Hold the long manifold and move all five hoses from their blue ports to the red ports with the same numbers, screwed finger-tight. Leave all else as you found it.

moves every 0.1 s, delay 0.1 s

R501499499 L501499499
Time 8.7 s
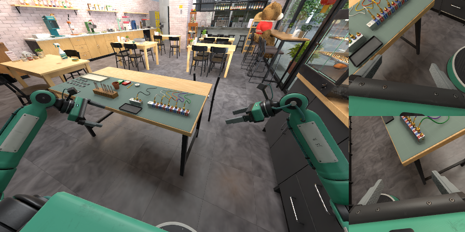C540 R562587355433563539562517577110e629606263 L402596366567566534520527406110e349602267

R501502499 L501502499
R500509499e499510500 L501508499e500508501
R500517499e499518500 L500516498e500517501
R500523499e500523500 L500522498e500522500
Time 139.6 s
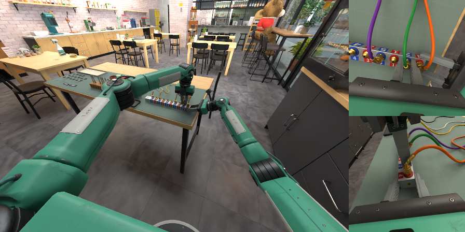C540 R528615404414537536539500592035e592613295 L521611408500600498599500483015e452555345

L500499499500448500510
L499499499500468500503
L500499498500489500500
hold
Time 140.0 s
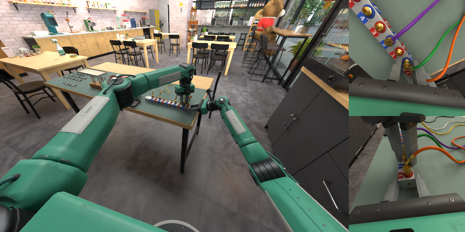C540 R528615404414537536539500592035e592613295 L521611408500600498591500542018e452555345

hold
hold
hold
hold
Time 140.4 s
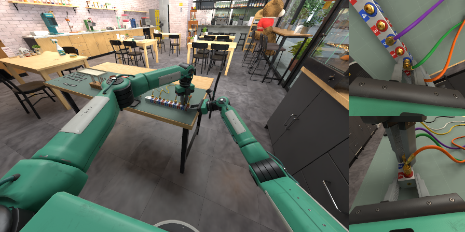C540 R528615404414537536539500592035e592613295 L521611408500600498591500542018e452555345

L500499499500523500500
L500499499500546500500
L499499499500555500500
L499499499501555500500
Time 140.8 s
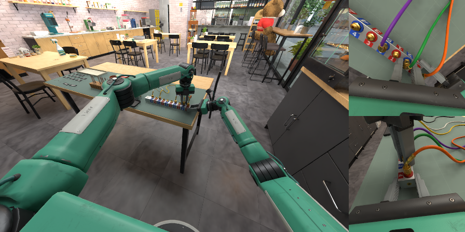C540 R528615404414537536539500592035e592613295 L521611408500600498599500488018e452555345

L500499499501555499500
L500499498500556499500
L500499498500556500500
L500499499500548500492
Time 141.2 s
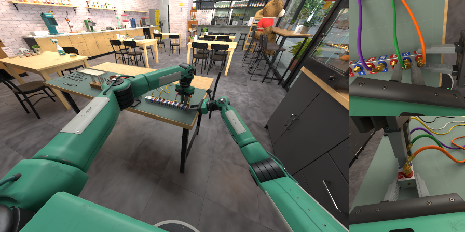C540 R528615404414537536539500592035e592613295 L521611408500600498558499418018e452556345

L500498499500509500500
L500498499500467500500
L500498499500448500500
L500499499500444500493
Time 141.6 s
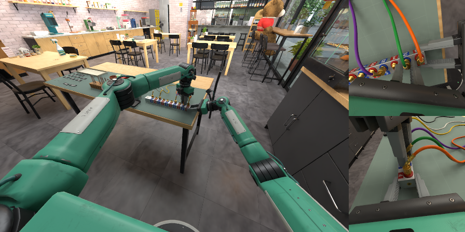C540 R528615404414537536539500592035e592613295 L521611408500600498577499436015e452556345

L500499499500444501500
L500499499500444501500
L500499499500444500500
L500499499500448500510
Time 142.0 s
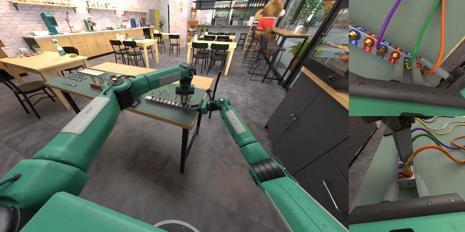C540 R528615404414537536539500592035e592613295 L521611408500600498599500515015e452556345

L499499499500468501503
hold
hold
L500499498500504500500
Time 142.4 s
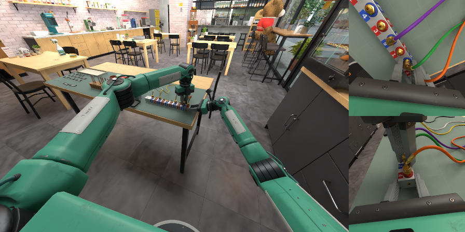C540 R528615404414537536539500592035e592613295 L521611408500600498591501542018e452555345

L500499499500523500500
L500499499500544500500
L500499498500554499500
L500499498500556499500
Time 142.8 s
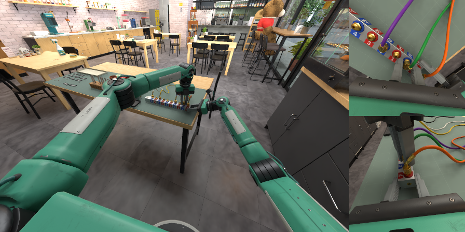C540 R528615404414537536539500592035e592613295 L521611408500600498599500489018e452556345

L500499499501556499500
L500499499501555500500
L499498499500556500500
L500498499500548500492
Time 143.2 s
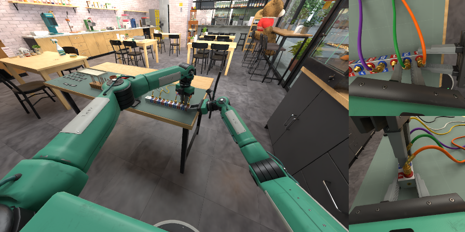C540 R528615404414537536539500592035e592613295 L521611408500600498558499418018e452556345

L500499499500509500500
L500499499500467500500
L500499499500447500493e503499499
L500499499500444500500
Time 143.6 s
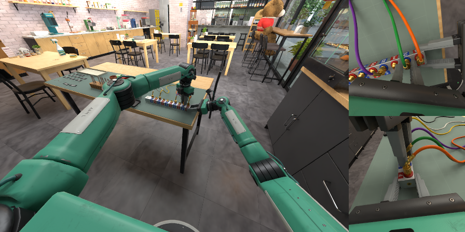C540 R528615404414537536539500592035e592613295 L521611408500600498577499436015e452556345

L500499499500445500500
L500499499500445500500
L500500499500444501500
L500500499500448501510
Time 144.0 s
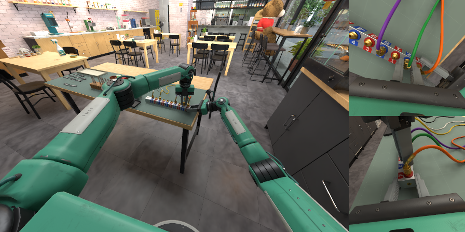C540 R528616404414537536539500592035e592613295 L521612408500600498599500514015e452556345

L500500499500467500503
L500499498500489500500
L499498498
L500498498500504500500
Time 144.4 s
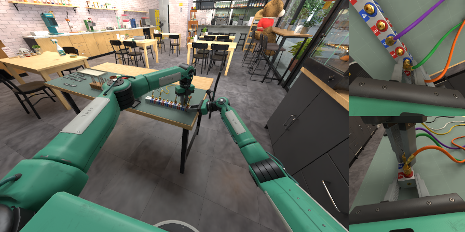C540 R528616404414537536539500592035e592613294 L521612408500600498591501542018e452556345

L500499499500523500500
L500499499500544500500
L500499499500554499500
L500499498500556499500
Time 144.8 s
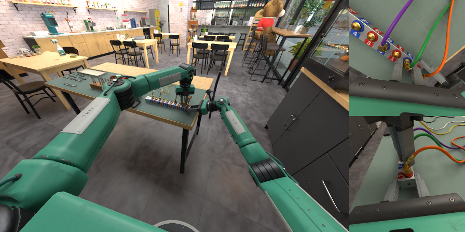C540 R528616404414537536539500592035e592613294 L521612408500600498599500489018e452557345

L499499499501556500500
L500499499501556500500
L500499499500556500500
L500499498500552500500
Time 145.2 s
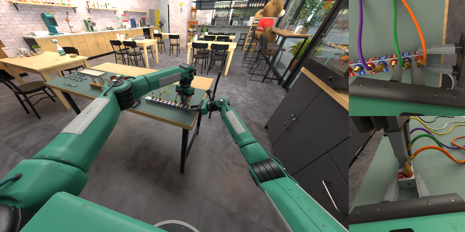C540 R528616404414537536539500592035e592613294 L521612408500600498558499418018e452557345

L500499498500532499500
L500499499500511499500
L500499499500502500500
L500499499500500500492
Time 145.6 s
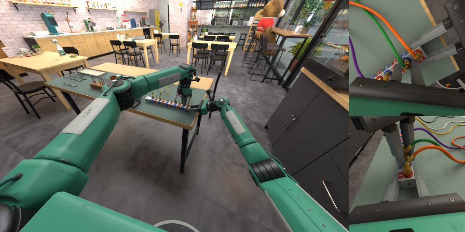C540 R528616404414537536539500592035e592613294 L521612408500600498532498405018e452557345

hold
hold
L500498498500500500493
L500498498500498500500
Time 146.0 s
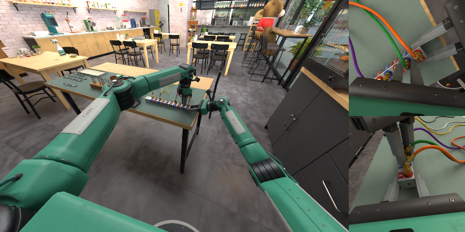C540 R528616404414537536539500592035e592613294 L521612408500600498532498405015e452557345

L500498498500488500500
L500498499500479500500
L500497499500477500500
L500496499500478500500
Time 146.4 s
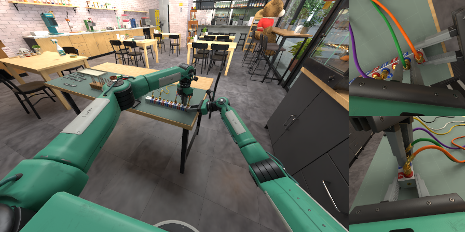C540 R528616404414537536539500592035e592613294 L521612408500600498555498416015e452557345

L500496499500471501500
L500496498500461501500
L500496498500456500500
L500496498500456500500
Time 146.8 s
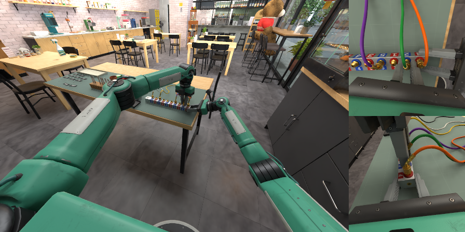C540 R528616404414537536539500592035e592613294 L521612407500600498590499456015e452557345

L500496498500457500500e504496499
L500496498500456500500
L500496498500456501500
L500496499500459501500
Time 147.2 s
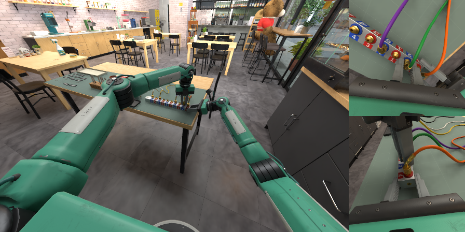C540 R528615404414537536539500592035e592613294 L521611407500600498598500521015e452555345

L500496499500475500500
L499496498500491500500
L499499498
hold
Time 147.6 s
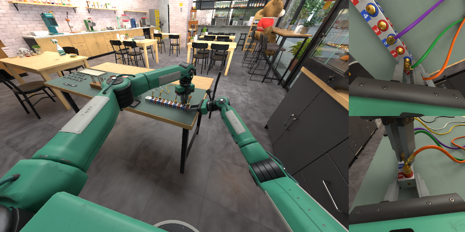C540 R528615404414537536539500592035e592613295 L521610408500600498591501542015e452554345

hold
L500500499500523500500
L500499499500547500500
L500499498500555499500
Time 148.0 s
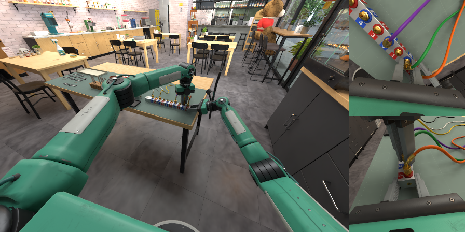C540 R528615404414537536539500592035e592613295 L521611408500600498600501509015e453555345

L499498498500551499500
L498489497501532500500
L496480496501511500500
L484477499
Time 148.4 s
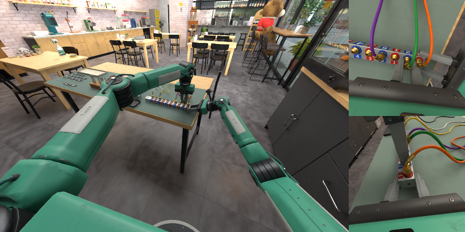C540 R528615404414537536539500592035e592613294 L520607407500600499592500460015e451553345

L469480505
L457488512
L452495517
L451498519500500501500
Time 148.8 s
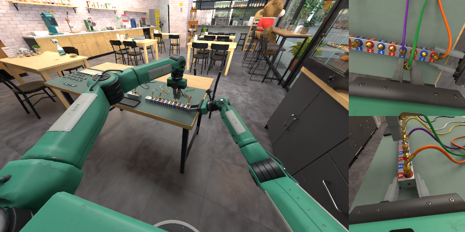C540 R528615404414537536539500592035e592613295 L504601412500600499592499461015e439551345

L455499518
L462503514
L471508510
L483513505
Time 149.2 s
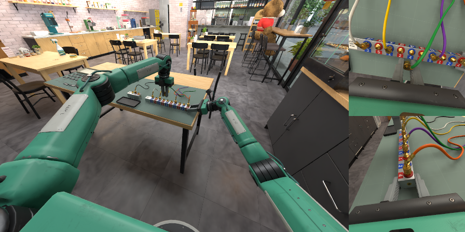C540 R528615404414537536539500592035e592613295 L487603419500600499592500460015e432552344

L495515500
L499510498
L500502498
hold
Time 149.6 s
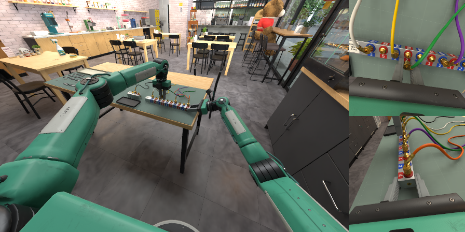C540 R528615404414537536539500592035e592613294 L485608419499600499592500461015e431554344

hold
L502501500
L504503503
L504503504
L503502504
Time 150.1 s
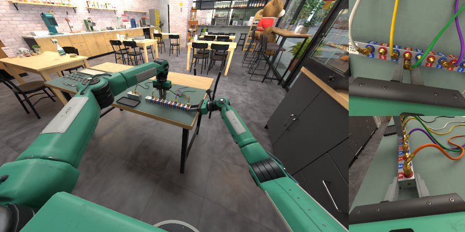C540 R528615404414537536539500592035e592613295 L486609421499600498592500460015e433555344

L502503503
L501504501
L500504500
L500502499500504500500
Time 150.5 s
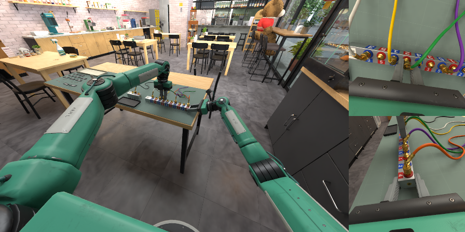C540 R528615404414537536539500592035e592613294 L487611422499600499592500460015e435556345

L501501498500523500500
L501500498500544500500
L501500498500554500500
L501500498500552500500
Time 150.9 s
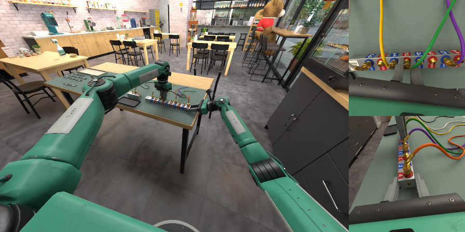C540 R528615404414537536539500592035e592613295 L487612422499600499566500425015e435557345

L501500498500533500500
L501500498500512500500
hold
hold
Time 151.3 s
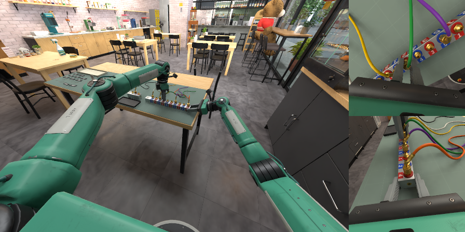C540 R528615404414537536539500592035e592613295 L487612422499600499532499405015e435557345

hold
L500499498
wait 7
L501499498500500500510
L501500498500501500503
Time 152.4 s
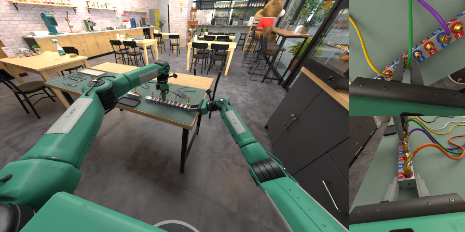C540 R528615404414537536539500592035e592613294 L487612422499600499532499405017e435557345

hold
L500499499500496500500
L500498499500476500500
L500498498500456500500
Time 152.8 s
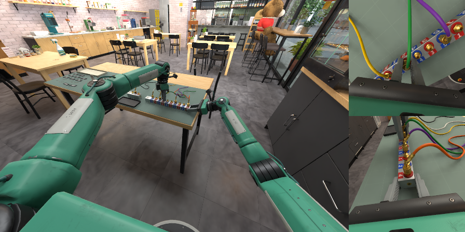C540 R528615404414537536539500592035e592613295 L487612422499600499538499408018e435557345

L500499498500446500500
L500499498500445500500
L501499499500444500500
L500499499501445501500
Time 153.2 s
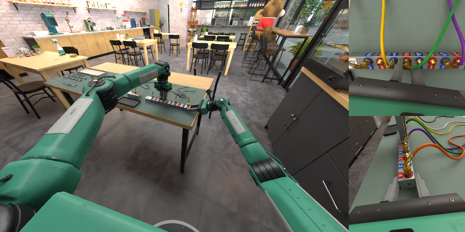C540 R528615404414537536539500592035e592613295 L487612422500600498593499463018e435557345

L500499498501445501500
L500498498500453500492
L500498499500490500500
L500498499500532500500
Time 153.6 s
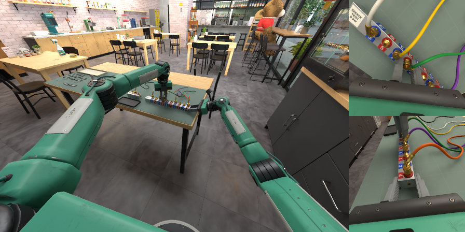C540 R528615404414537536539500592035e592613295 L487612422500600498595501531015e435557345

L500498499500553500500
L501498499500556500493
L501498499500556500500
L501498499500556499500
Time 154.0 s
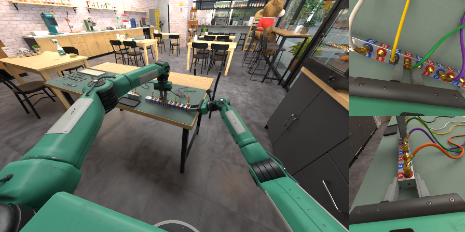C540 R528615404414537536539500592035e592613295 L487612422499600498591500459015e435557345

L501498499500557499500
L501498499500553500510
R499498499 L502498498500534500503
L502498498500508500500
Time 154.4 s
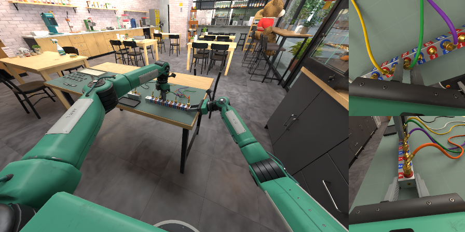C540 R528615404414537536539500592035e592613294 L487612422499600499536499407025e435557345

L500499498500479500500
L500499498500456500500
R500498499 L500499498500446500500
L500499498500445500500
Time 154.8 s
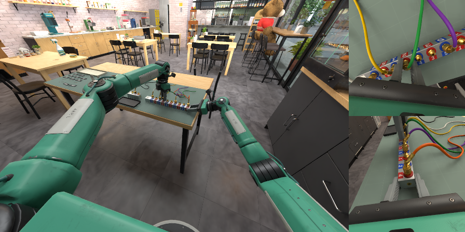C540 R528615404414537536539500592035e592613294 L487612422499600498569499428018e435557345

L500499498501445500500
L500499498501444500500
L500499499500444500500
L500499499500452500492e507499501
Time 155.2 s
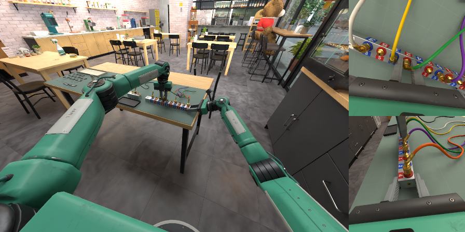C540 R528615404414537536539500592035e592613294 L487612422500600499600500503018e435557345

L500499498500490500500
L500498498500532500500
L500498498500552500493
L500498498500556500500
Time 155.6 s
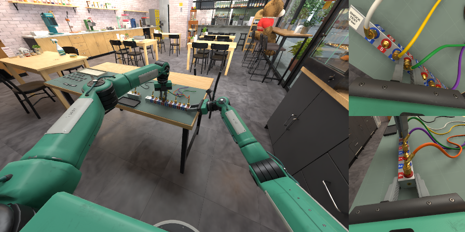C540 R528615404414537536539500592035e592613294 L487612422500600498600500498015e435557344

L501498498500556500500
L501498498500555500500
L501498498500555500500
L501498498500552499510
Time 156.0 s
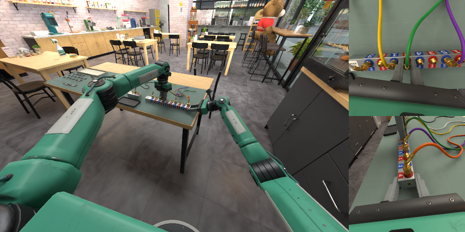C540 R528615404414537536539500592035e592613294 L487612422499600499566500425015e435557344

L501498498500533499503
L500498498500508500500
L500499499500478500500
L500499499500456500500
